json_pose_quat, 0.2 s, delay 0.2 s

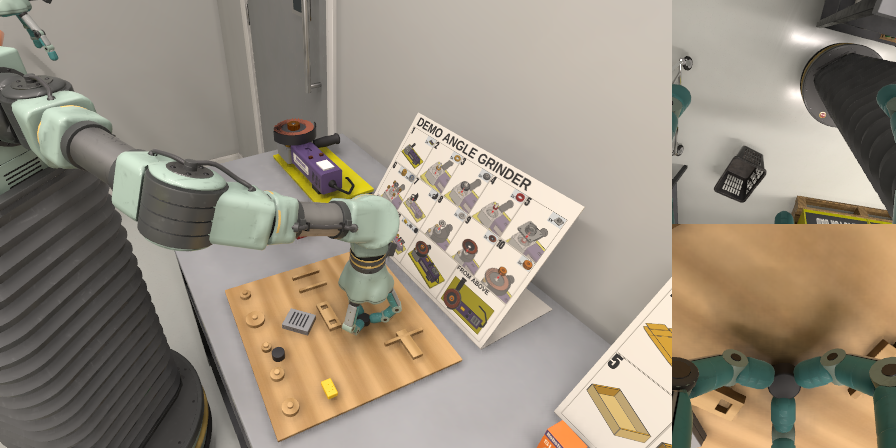R 88 -747 20, 0 0 -100, -69 -73 0, 17, tips 0 -16 132, 15 8 132, -14 8 132. L 392 226 337, 0 0 -100, 0 -100 0, 142, tips 0 82 147, 71 -41 147, -71 -41 147. Base. Camera -439 -868 663, 75 25 -61, 31 -95 0
{"right": {"position": [0.088, -0.747, 0.020], "rotation": [0.001, -0.929, 0.371, -0.001], "gripper": 0.017, "thumb": [0.000, -0.016, 0.132], "index": [0.015, 0.008, 0.132], "middle": [-0.014, 0.008, 0.132]}, "left": {"position": [0.392, 0.226, 0.337], "rotation": [0.000, 1.000, 0.000, -0.001], "gripper": 0.142, "thumb": [0.000, 0.082, 0.147], "index": [0.071, -0.041, 0.147], "middle": [-0.071, -0.041, 0.147]}, "base": [0.000, 0.000, 0.000]}

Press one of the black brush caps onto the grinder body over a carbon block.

{"right": {"position": [0.088, -0.747, 0.040], "gripper": 0.002, "thumb": [0.000, -0.006, 0.125], "index": [0.001, 0.000, 0.122], "middle": [0.000, 0.000, 0.122]}, "left": {"position": [0.392, 0.226, 0.338]}}
